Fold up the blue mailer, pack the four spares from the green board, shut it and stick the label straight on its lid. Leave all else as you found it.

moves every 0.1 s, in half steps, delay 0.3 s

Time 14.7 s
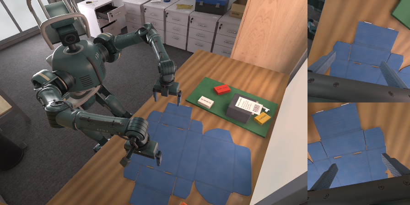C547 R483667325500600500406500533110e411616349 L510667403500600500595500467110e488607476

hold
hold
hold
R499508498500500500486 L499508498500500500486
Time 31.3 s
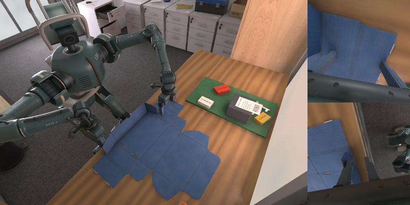C547 R431681353513599490423517561034e356616330 L511691415500600500562499578110e494612484

R542498527502498489500
R543500536505498489493
R538502542508500490500
R530502545509498492485e532488508
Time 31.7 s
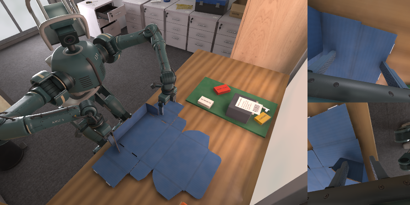C547 R439680354517598488424521561052e363614330 L511691415501600500562499579110e494612484

R522502543508498494500e526488507
R517504539507498496481
R510506534507498496500
R505504526503500498507
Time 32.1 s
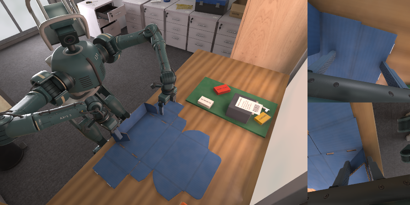C547 R448680363526596493425525562037e370612331 L511691415501600500562499579110e494612484

R502502506
R500500486498500501525
R496498469498500504500
R492496462496500505515
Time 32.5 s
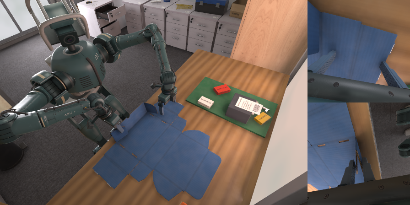C547 R450680370528596497425524562019e374611332 L511691415501600500562499579110e494612484

R482498454493502507500
R471500449491502508494
R461500449489502509500e459504496
R458502456492500510500e460504498
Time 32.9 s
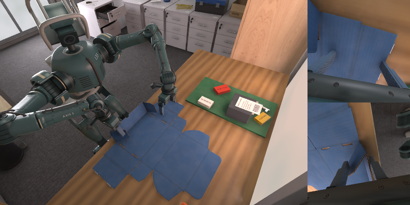C547 R449680365527596495425524561053e371612331 L511691415501600500562499579110e494612484

R472502473496500508500
hold
hold
hold
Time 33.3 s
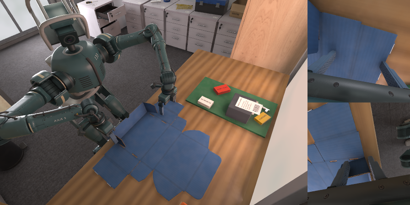C547 R441680355520597488424523561047e363613330 L511691415501600500562500579110e494612484

hold
hold
hold
hold
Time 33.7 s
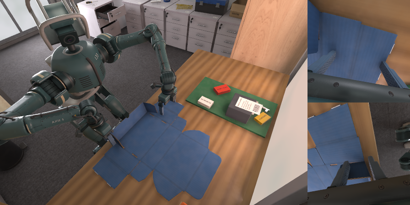C547 R440680354519597488424523561047e362613330 L511691415501600500562499579110e494612484

R503502498
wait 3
R498502475512528507511 L498512501
R494502451522554514522 L498508501
R492502441524566518500 L498502501
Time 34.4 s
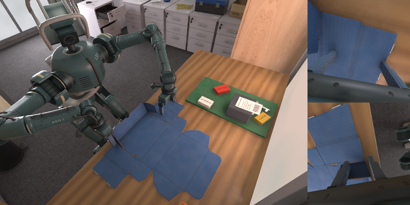C547 R440680354519597488424523561047e362613330 L511691415501600500562499579110e494612484

R492502445518566517519e507500500 L498498501
R498506451514568510500e507500500 L498494501
R502510456509570506512e506506498 L500488500
R503514462507572503500 L503486501
